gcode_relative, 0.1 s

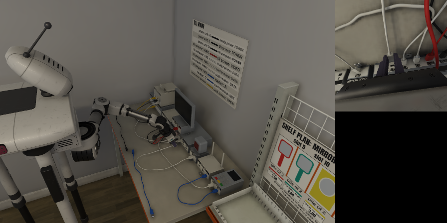R 775 180 840, 42 0 -91, -2 100 -1, 16. Base. Camera 280 -862 1850, 33 77 -55, 92 -39 0

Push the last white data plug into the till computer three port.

G91 G1 X5.4 Y0.0 Z-1.5 A0.0 B0.0 C0.0 S0.0
